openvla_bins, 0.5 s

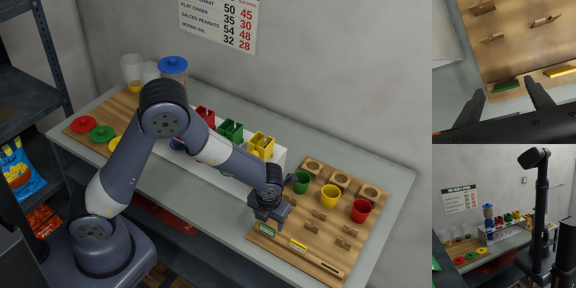R 152 220 1179, 11 59 80, 82 40 -41, 65. Base. Camera 1053, 1 -72 -69

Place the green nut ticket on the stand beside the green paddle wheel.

127 147 143 128 125 128 151 128 128 128
